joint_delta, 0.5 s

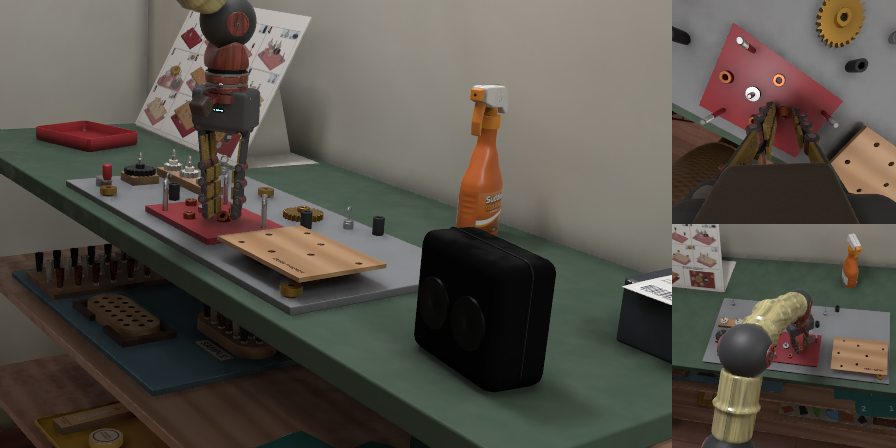R joints -2 11 29 92 3 45 -45, 597 35 52, 3 4 -100, 71 -70 0, 27. Torso joints 294. Base. Camera 68 -1362 435, 44 86 -26, 89 -44 7

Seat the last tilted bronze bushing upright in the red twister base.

R499503502500496494503486 B500500500
